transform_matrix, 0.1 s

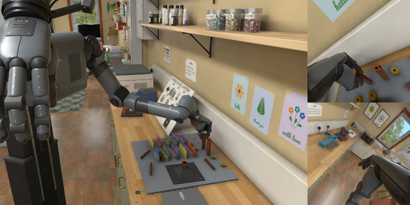R 479 -500 530, -1 0 -100, 50 -87 -1, 96, tips 17 -13 122, 29 106 123, 6 107 125, -18 107 121. L 604 410 80, 2 3 -100, -65 -76 -3, 2, tips 15 -33 123, 25 -59 125, 6 -44 67, -13 -41 59. Base. Camera 740 -762 660, -31 89 -32, 94 33 0
right matrix: 0.865 0.501 -0.010 0.479 0.501 -0.865 0.001 -0.500 -0.008 -0.005 -1.000 0.530; gripper: 0.096; thumb: 0.017 -0.013 0.122; index: 0.029 0.106 0.123; middle: 0.006 0.107 0.125; ring: -0.018 0.107 0.121
left matrix: 0.759 -0.651 0.020 0.604 -0.651 -0.758 0.027 0.410 -0.003 -0.034 -0.999 0.080; gripper: 0.002; thumb: 0.015 -0.033 0.123; index: 0.025 -0.059 0.125; middle: 0.006 -0.044 0.067; ring: -0.013 -0.041 0.059
base: 0.000 0.000 0.000

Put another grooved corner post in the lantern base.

left matrix: 0.759 -0.651 0.020 0.603 -0.651 -0.758 0.028 0.410 -0.003 -0.034 -0.999 0.095; gripper: 0.000; thumb: 0.019 -0.049 0.118; index: 0.024 -0.043 0.119; middle: 0.006 -0.044 0.065; ring: -0.013 -0.041 0.058
